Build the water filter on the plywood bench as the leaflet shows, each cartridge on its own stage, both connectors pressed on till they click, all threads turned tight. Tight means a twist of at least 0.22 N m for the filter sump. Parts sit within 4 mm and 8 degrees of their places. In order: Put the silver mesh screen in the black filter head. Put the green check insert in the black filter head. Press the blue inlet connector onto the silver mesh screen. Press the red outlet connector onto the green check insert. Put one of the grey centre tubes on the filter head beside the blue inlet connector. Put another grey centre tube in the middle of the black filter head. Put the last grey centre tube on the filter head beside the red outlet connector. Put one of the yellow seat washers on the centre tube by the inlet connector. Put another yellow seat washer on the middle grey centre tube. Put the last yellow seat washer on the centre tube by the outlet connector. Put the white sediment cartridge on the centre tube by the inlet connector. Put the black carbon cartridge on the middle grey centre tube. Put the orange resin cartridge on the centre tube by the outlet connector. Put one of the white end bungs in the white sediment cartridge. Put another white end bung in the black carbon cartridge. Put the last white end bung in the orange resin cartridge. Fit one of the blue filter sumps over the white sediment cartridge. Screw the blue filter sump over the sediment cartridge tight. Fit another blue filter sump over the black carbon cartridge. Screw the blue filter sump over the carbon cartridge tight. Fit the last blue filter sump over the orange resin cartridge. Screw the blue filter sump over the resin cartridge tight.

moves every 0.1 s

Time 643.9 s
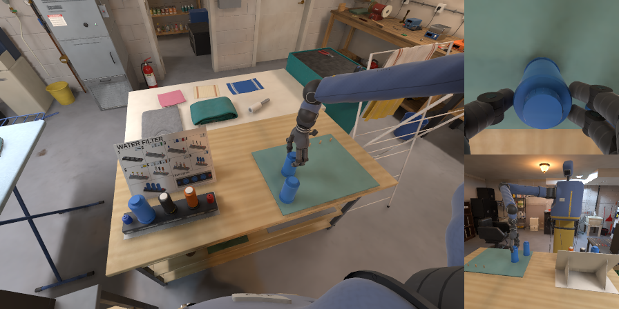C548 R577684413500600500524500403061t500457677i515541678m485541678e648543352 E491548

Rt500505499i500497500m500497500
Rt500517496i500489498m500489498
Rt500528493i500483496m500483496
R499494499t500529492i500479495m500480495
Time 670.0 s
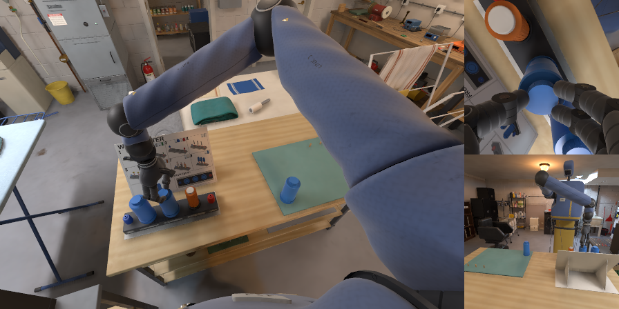C548 R433669353500600500473500404027t500474676i515523677m485523677e526533380 E491548

R499499498500546500500e507520504
R499499498500547500500
R499499498500548500500e504517502
R498499498500548500500
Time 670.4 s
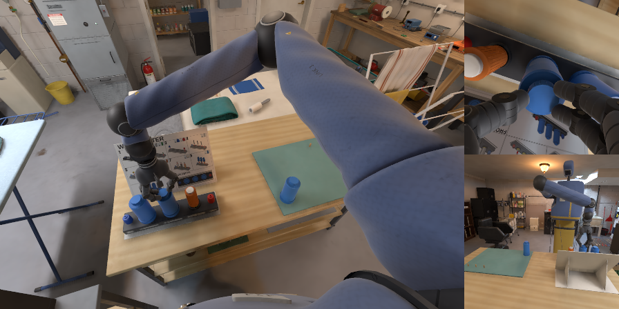C548 R433669353500600500416500446027t500474676i515523677m485523677e528541381 E491548

R498499498500548500500
R499499498500547500500e505516502
R498499498500547500500
R498499499500547500500
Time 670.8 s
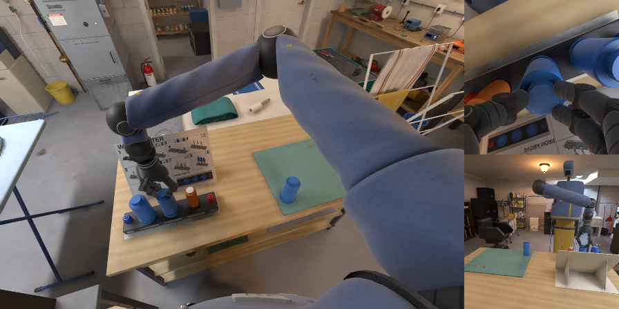C548 R433669353500600500403500525027t500474676i515523677m485523677e530549382 E491548

R499499499500548501500e506517502
R499499499501544500500
R498499499501535500500e496488499
R498499499500524500500e494473499
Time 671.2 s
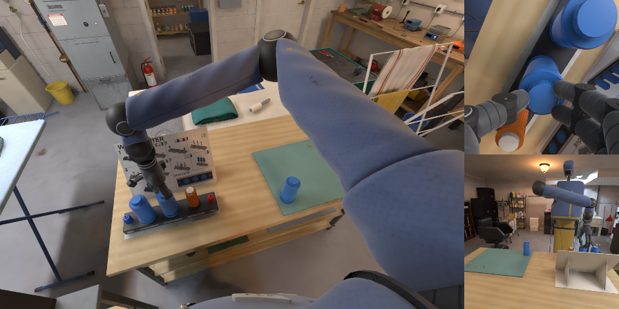C548 R433669353500600500434500575027t500474676i515523677m485523677e530551382 E491548

hold
R499499500500502500500
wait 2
Rt500514495i500489496m500489496
Rt500501500i500499500m500499500
Rt500499500i500501500m500501500
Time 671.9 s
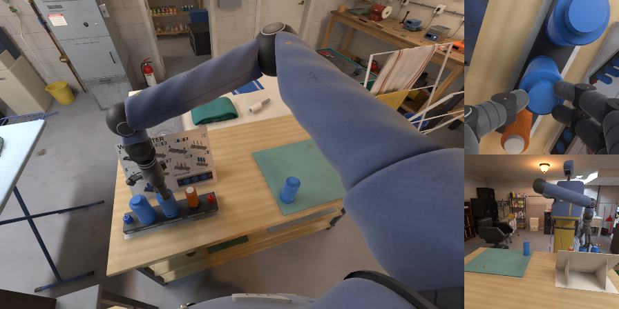C548 R433669353500600500438500578028t500473676i515523678m485523677e529547382 E491548

R499499499500497500500t500498500i500503500m500503500
R499499499500488500500t500497500i500504500m500504500
R499499499501478500500t500494500i500509500m500508500
R499499499501466500500t500492500i500509500m500508500e498488499
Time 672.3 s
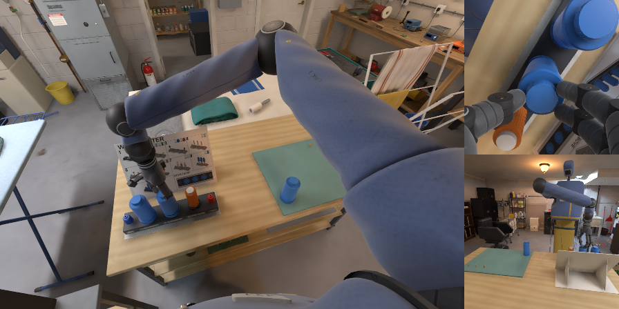C548 R433669353500600500425500566037t500469676i515528678m485528678e529545382 E491548

R499499498500456500500t500495500
R500499498500452500500t500498500e497484498
R499498498500452500500
R499499499500453499500e493484497
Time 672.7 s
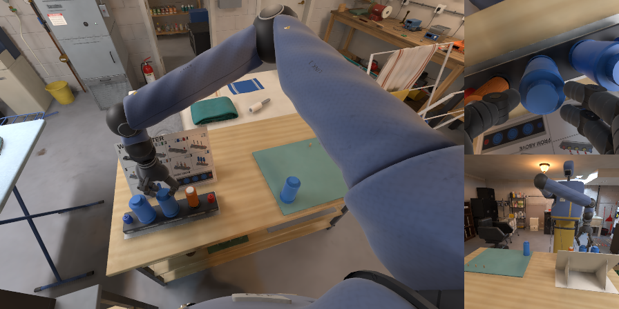C548 R433668353499600500400499501048t500464676i515535678m485534678e527537381 E491548

R499499499500453499500
R499499499500452500500e494482496
R500499499500452500500
R500499499500453500500e492484495
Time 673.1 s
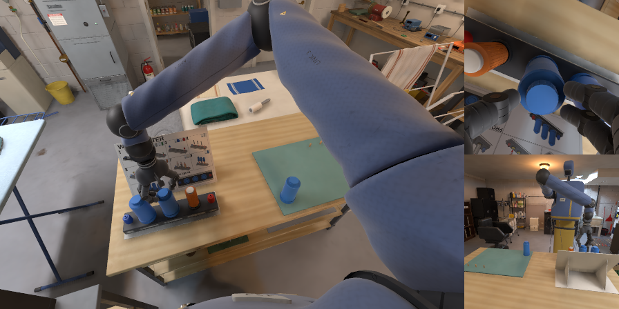C548 R433669353500600500425500434049t500464676i515535678m485534678e524529379 E491548

R499499499500453500500
R498499498500452500500e491482494
R499499499500453500500
R499499499500452500500e489481492
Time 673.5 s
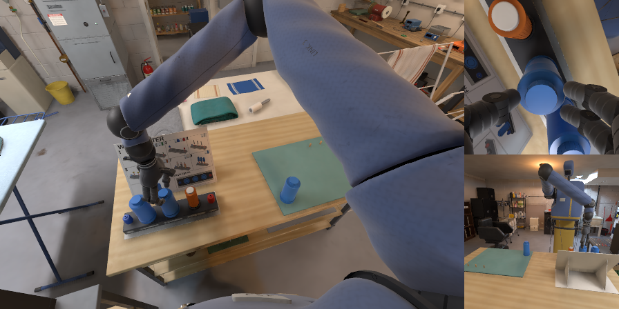C548 R433669353500600500489500401049t500464676i515535678m485534678e519521376 E491548

R499498498500450500500
R500498499500450499500
R500499499500451499500e486482490
R499499499500450500500
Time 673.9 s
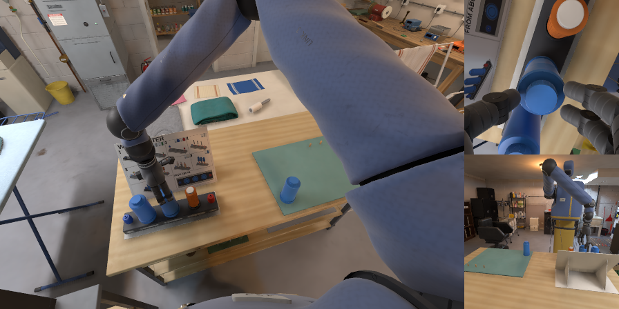C548 R433669353500600499561499421049t500464676i515535678m485534678e513511371 E491548

R499499499500450500500e487481489
R499499498500450500500
R499498499500450500500e485482487
R500499498500449500500
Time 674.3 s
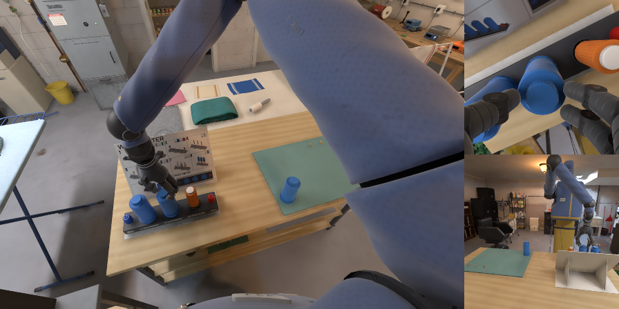C548 R433669353501600500599499487049t500464676i515535678m485534678e506503365 E491548

R500499499500450500500e484483486
R500499499500450500500
R499498499500451500500
R499499499500450500500e482485483
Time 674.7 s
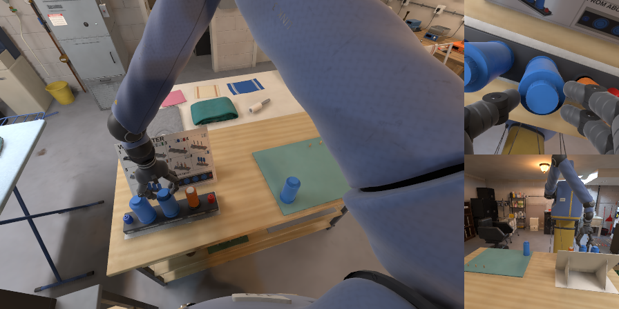C548 R433669353501600500580499560049t500464676i515535678m485534678e499495359 E491548

R500499499500450500500
R500498499500454500500e488492488
R500499499500465500500e503503503
R500499499500477500500e511510512
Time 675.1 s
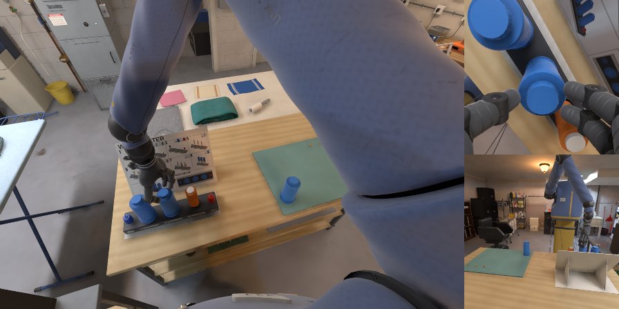C548 R433669353501600501531499595049t500464676i515535678m485534678e495491354 E491548

R500499500500490500500
hold
R500499498500500500500
hold
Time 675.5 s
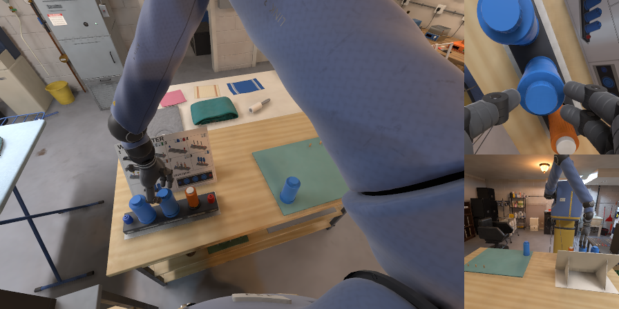C548 R433669353500600500517500599049t500464676i515535678m485534678e496492355 E491548

hold
hold
Rt500503500i500497500m500498500
Rt500505500i500496500m500496500
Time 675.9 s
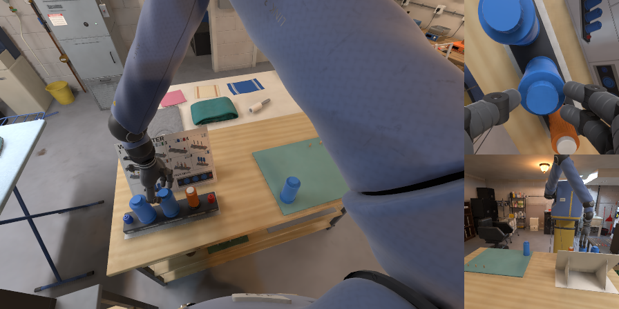C548 R433669353500600500517500599046t500465676i515533678m485533678e496492356 E491548

Ri500496500
Rt500505500i500496500m500496500
Rt500505500i500496500m500496500
Rt500505500i500496500
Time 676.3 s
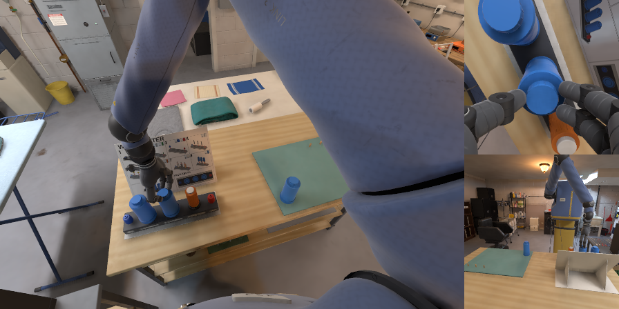C548 R433669353500600500517500599035t500471677i515529678m485528677e496492356 E491548

Rt500499500i500496500m500496500
Rt500499500i500496501m500496501
Ri500496501
Ri500496500m500496500
Ri500494500m500499500
Rt500505499i500496499m500496499
Rt500515495i500489496m500489496
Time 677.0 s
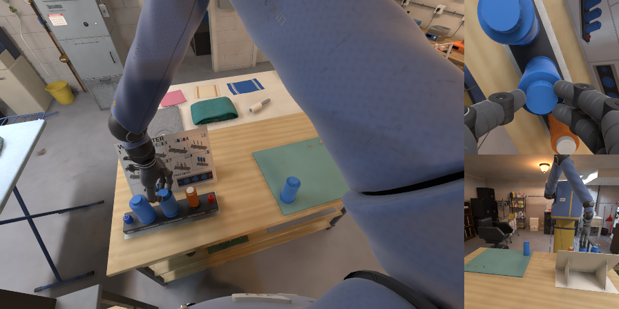C548 R433669353500600500517500599030t500471677i515523679m485524678e496492355 E491548

Rt500520493i500486494m500485495
R499499498500501500500
R499499498500510500500t500519494i500485495m500485495e514515515
R499499499500521500500t500520493i500484495m500484495e530531530
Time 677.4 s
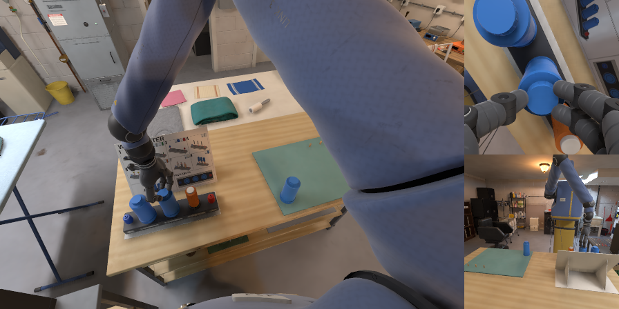C548 R433669353500600500528500596028t500473676i515523678m485523678e499494358 E491548

R500499499500531500500t500522492i500482494m500481494e533536532
R500499499500538500500t500524490i500480492m500479492
R500499499500544500500t500525490i500479492m500478492
R500499498500548500500m500479492
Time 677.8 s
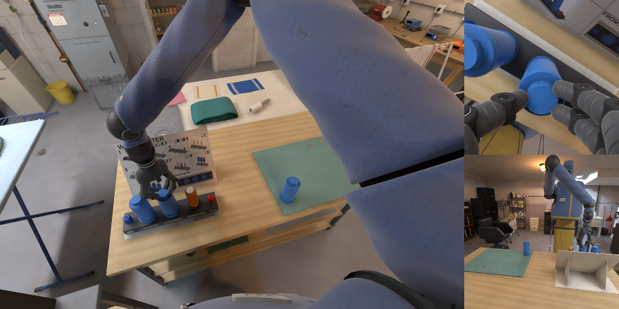C548 R433669353500600500571500570027t500473676i515522678m485523678e509506368 E491548

R499499498500550500500e515522513
R500499498500551500500
R500499498500550500500
R500499498500550500500e513522510
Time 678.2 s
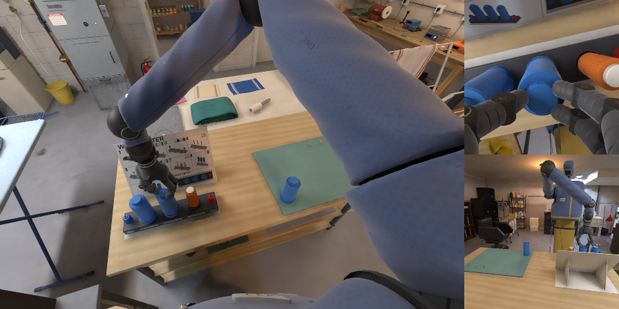C548 R433669353500600499600500491027t500473676i515522678m485523678e516516374 E491548

R499499498500550500500
R499499498500549500500
R499499498500548500500e511521508
R499499498500548500500
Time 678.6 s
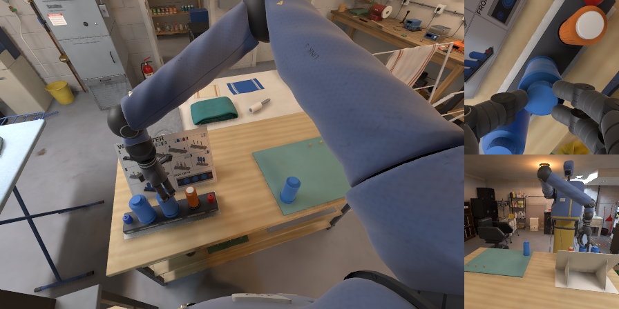C548 R433669353500600499566500425027t500473676i515522678m485523678e521525377 E491548

R499499498500548500500
R499499498500547500500e508519505
R499499498500547500500e502512502
R499499498500546500500e503510502
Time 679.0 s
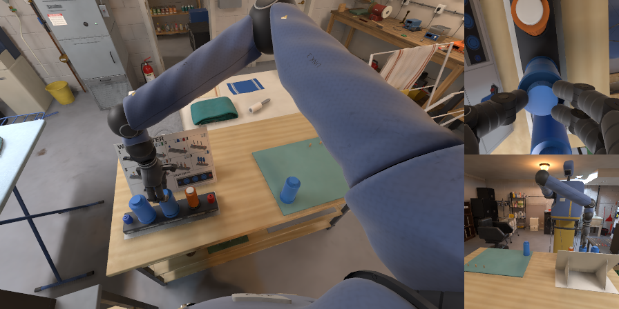C548 R433669353500600499499499400027t500473676i515522678m485523678e525532379 E491548

R499499498500543500500
R499499498500543500500e505516503
R499499499500546500500
R499499499500548500500
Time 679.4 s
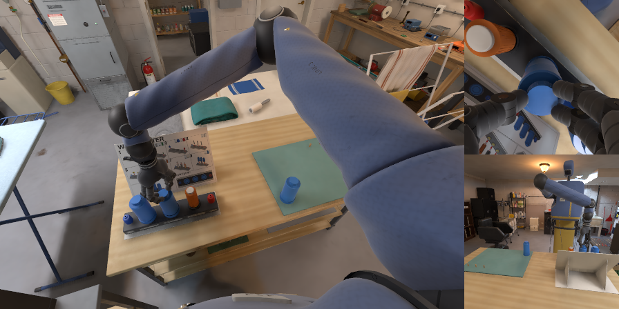C548 R433670353499600500436499423027t500473676i515522678m485523678e527539381 E491548

R499499499500548500500e505519502
R499499499500548500500
R499499499500548500500
R499499499500543500500e500506500
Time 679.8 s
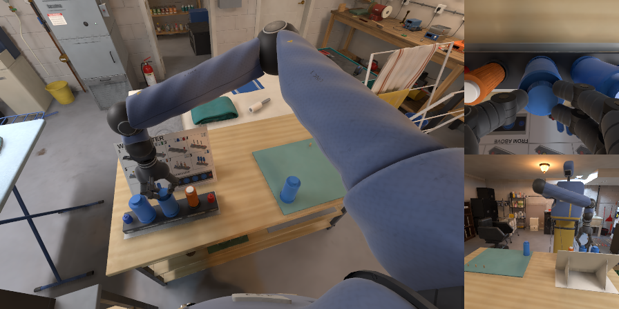C548 R433669353499600500403499478027t500473676i515522678m485523678e530546382 E491548

R499499499500533500500e494489498
R499499499500524500500
R499499499500519500500
R499499499500515500500e501501500
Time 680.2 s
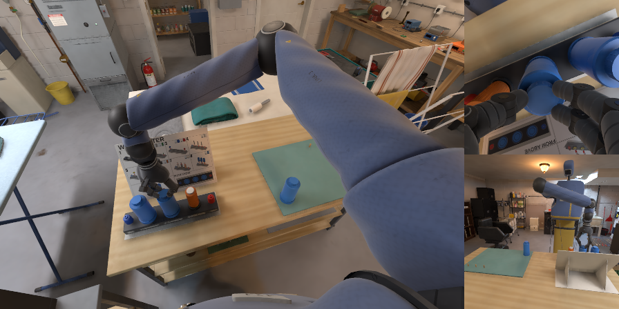C548 R433670353500600500402500520027t500473676i515521678m485523678e529546382 E491548

R499499499500512500500e498494499
R499499499501508500500
R499499500
R500499500500503500500e501498500
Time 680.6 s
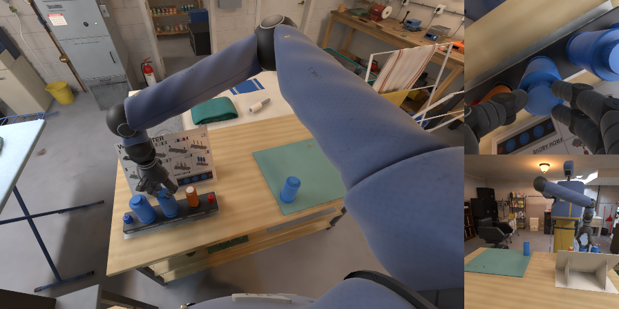C548 R433669353500600500404500528026t500473676i515520678m485523678e528543382 E491548

Re501498500
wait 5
Rt500513496i500491497m500489497
Rt500499500i500499500m500499500
Rt500499500i500501500m500501500
